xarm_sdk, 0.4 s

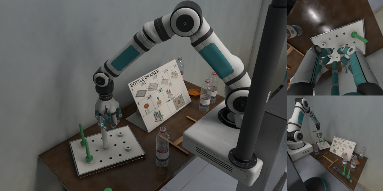R 522 287 225, 0 0 -100, 99 -10 0, 32, tips 0 -24 147, 23 -7 147, 14 20 146, -14 20 147, -23 -7 147. Base. Camera -268 843 997, 59 -59 -54, -71 -70 -2
arm.set_servo_cartesian([521.6, 286.8, 225.1, 179.9, 0.1, 84.1])
arm.set_gripper_position(173)
arm.move_thumb(0.0, -23.9, 146.6)
arm.move_index(22.8, -7.4, 146.8)
arm.move_middle(14.3, 19.6, 146.3)
arm.move_ring(-14.1, 19.6, 146.5)
arm.move_little(-22.5, -7.5, 146.6)
base.move(0.0, 0.0, 0.0)

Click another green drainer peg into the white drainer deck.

arm.set_servo_cartesian([478.9, 196.8, 236.8, 180.1, 0.3, 76.6])
arm.move_thumb(0.0, -23.5, 146.6)
arm.move_index(22.2, -7.3, 146.3)
arm.move_middle(13.9, 19.2, 146.4)
arm.move_ring(-14.3, 19.6, 146.5)
arm.move_little(-22.7, -7.4, 146.5)
base.move(-0.1, -0.1, 0.0)
